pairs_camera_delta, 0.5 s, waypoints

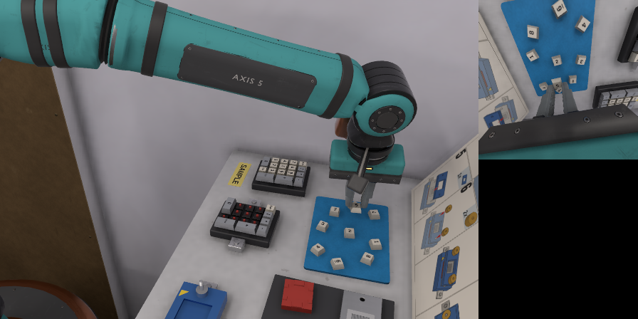R 207 70 791, 5 69 72, -99 -8 14, 15. Camera 566, -1 -82 -57

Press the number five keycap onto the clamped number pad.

position x=-42 y=-21 z=-13 rotation rx=+0.3 ry=+18.4 rz=+12.3 grip=-3
